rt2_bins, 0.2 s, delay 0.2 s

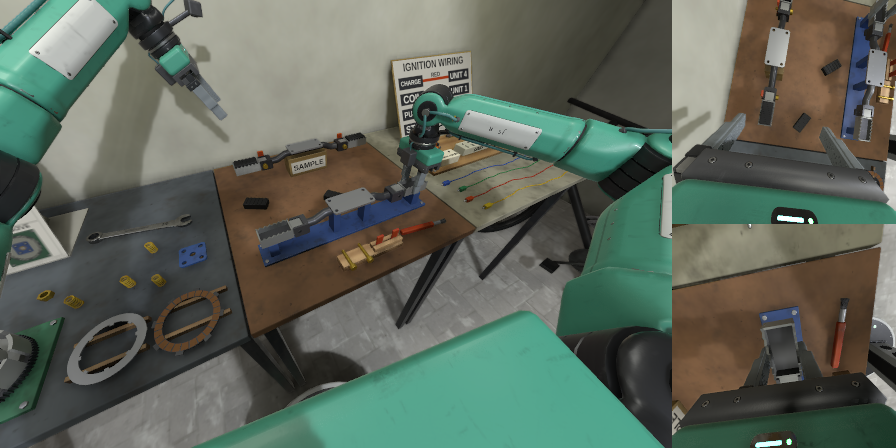R 556 -396 892, -1 0 -100, -99 -14 1, 39. L 775 56 1083, 6 -42 -91, -99 -14 0, 110. Head -19 46. Camera 132 -28 1273, 66 -22 -72, -32 -95 0

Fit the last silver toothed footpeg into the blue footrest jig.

0 128 128 128 128 128 128 254 128 128 128 128 128 128 0 128 128
